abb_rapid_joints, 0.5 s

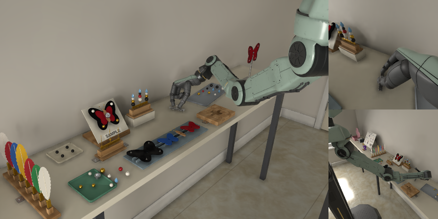R joints 32 47 50 46 -88 -33, 725 -194 31, -14 51 -85, 97 24 -2, 5, tips 20 38 149, 21 73 150, 8 52 90, -13 48 80. Torso joints 553. Base. Camera -185 848 694, 62 -65 -45, -71 -70 3
MoveAbsJ [32.3,46.7,49.8,45.8,-88.4,-32.9], vmax, fine, tool0;
g_MoveTo 5.4;
Set_thumb [19.6,38.3,148.9];
Set_index [21.1,73.3,150.0];
Set_middle [7.9,52.3,89.9];
Set_ring [-13.2,48.5,79.8];
Set_torso [553.5];
Set_base [0.0,0.0,0.0];

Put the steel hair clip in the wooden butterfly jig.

MoveAbsJ [32.3,46.5,48.8,45.8,-87.5,-33.7], vmax, fine, tool0;
g_MoveTo 5.8;
Set_thumb [19.6,38.1,149.0];
Set_index [21.0,73.7,150.1];
Set_middle [7.8,52.3,89.9];
Set_ring [-13.2,48.5,80.0];
